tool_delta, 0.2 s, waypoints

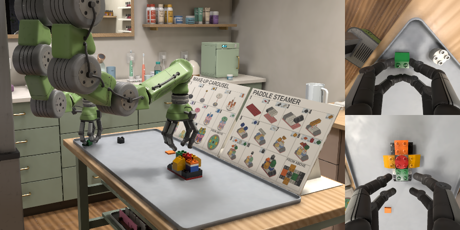R 27 429 1472, 0 100 1, -86 1 -51, 44, tips 18 -29 147, 18 31 146, -18 23 145, -18 -23 145. L -337 503 1780, 1 100 0, 35 0 94, 24, tips 19 19 145, 18 -22 146, -18 -4 140, -18 6 140. Base. Camera 1348, 0 21 98, 100 0 0

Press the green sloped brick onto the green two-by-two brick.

R529508489500500508498t500500500i500498500m500505500r500495500 L499499497500500500485t500467482i500549468m500528480r500471480 B500500500
